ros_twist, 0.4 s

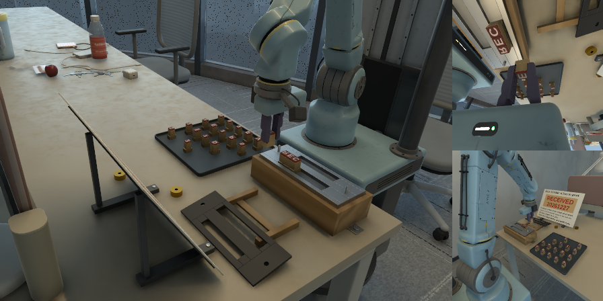R 457 134 878, -1 0 -100, 100 -1 -1, 17. Camera 930 608 1211, -54 -69 -49, -80 59 5

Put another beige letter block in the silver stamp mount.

twist: {linear: {x: -0.064, y: 0.153, z: -0.021}, angular: {x: 0.00, y: 0.00, z: 0.00}}
gripper: {position: 0.009}
